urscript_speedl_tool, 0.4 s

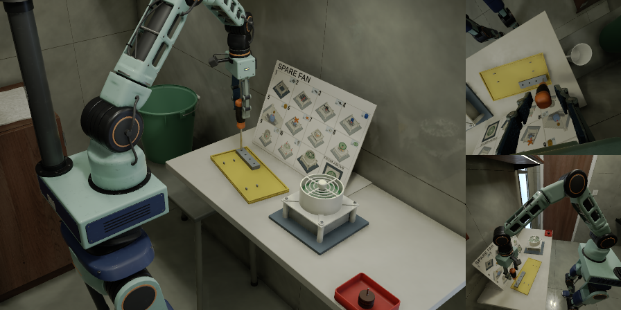R 25 770 1496, 3 100 2, -41 -1 91, 56. Base. Camera 955, 0 54 84, 100 0 0

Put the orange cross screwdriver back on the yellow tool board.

speedl(in_tool([0.006, -0.004, 0.003, -0.11, -0.43, -0.91]), a=5)
rq_move(152)
set_base([0.000, 0.000, 0.000])
